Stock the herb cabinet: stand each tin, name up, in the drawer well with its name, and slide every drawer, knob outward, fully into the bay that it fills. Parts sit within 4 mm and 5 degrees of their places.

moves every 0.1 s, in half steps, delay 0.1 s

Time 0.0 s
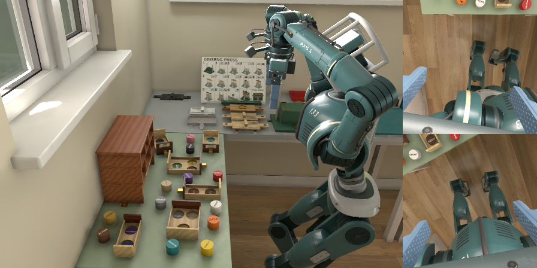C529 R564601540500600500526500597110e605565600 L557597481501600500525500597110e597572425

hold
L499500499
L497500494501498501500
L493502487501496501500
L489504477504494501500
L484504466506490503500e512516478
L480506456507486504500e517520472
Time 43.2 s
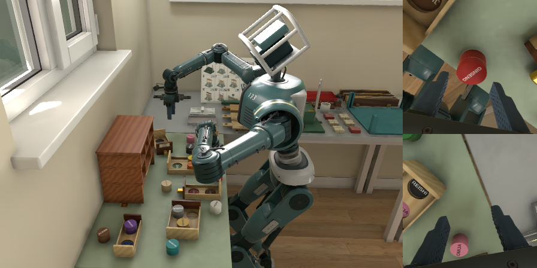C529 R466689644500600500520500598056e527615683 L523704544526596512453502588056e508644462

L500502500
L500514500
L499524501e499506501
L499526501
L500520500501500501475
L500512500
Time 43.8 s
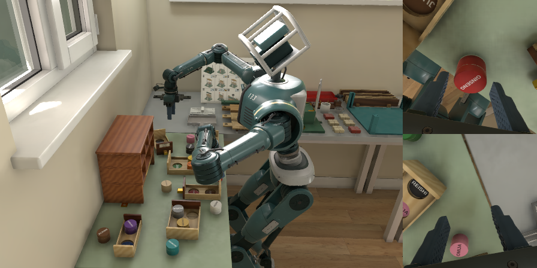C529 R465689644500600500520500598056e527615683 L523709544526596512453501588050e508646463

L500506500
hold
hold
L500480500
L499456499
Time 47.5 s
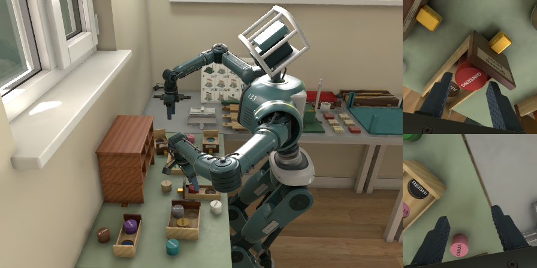C529 R466689644500600500520500598056e527615683 L496700519526596510458502591046e521639449

L437444516491486517500e473468521
L416476520487480521510e461476538
L405496522485478522500e455484543
L409508521485478522500
L429530516488482520500
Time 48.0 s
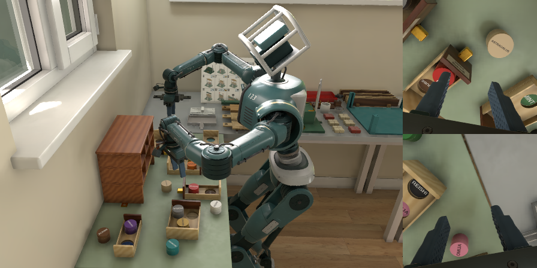C529 R465689644500600500520500598056e527615683 L477693523509600503444502583056e511634458

L453548509491488514500
L476556504
L493550501
L500530500
hold
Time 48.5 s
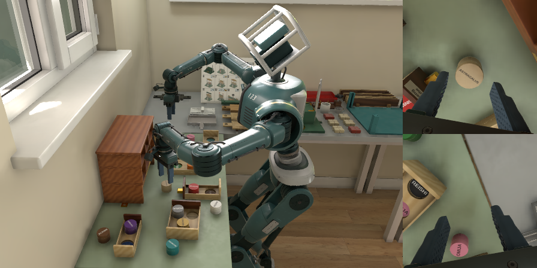C529 R465689644500600500520500598056e527615683 L469704525501600498438502579056e507639462

hold
L500500500
L500502500
L500514500
L500524500
L500526500501500501500
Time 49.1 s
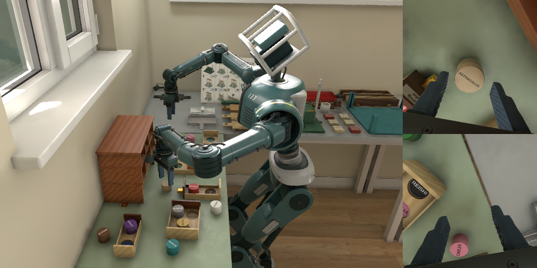C529 R466689644500600500520500598056e527615683 L469707525501600498438502579056e507640462

L500522500501500501475
L499514499
L500506500
L500502500
hold
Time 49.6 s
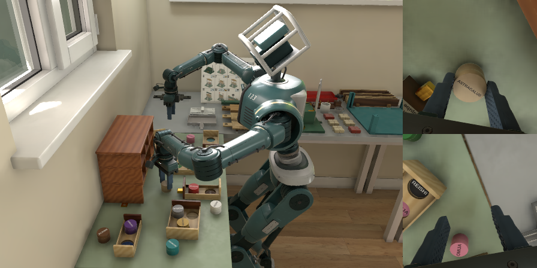C529 R466689644500600500520500598056e527615683 L469710525500600499439501579041e508642462

hold
L500478500
L501452499
L506422489e507462487
L519410473499498499500e519454473
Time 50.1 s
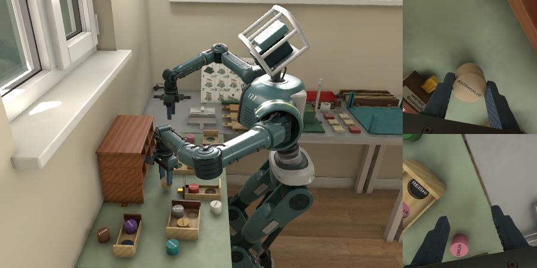C529 R465689644500600500520500598056e527615683 L469701524500600499438501579041e509637460

Re500500500 L535428447500496500500e543464450
L552460422500494500500
L561486408499494499500
L562494403499494499500
L562500403499494499500
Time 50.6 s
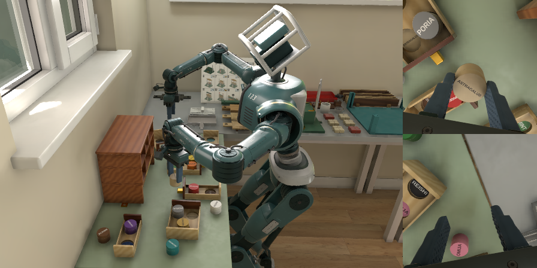C529 R465689644500600500520500598056e527615683 L483690504500600499435501576041e527633444

L562504406500494500500
L555518416500494500500
L544534433499494499500
L528546459
L513546482
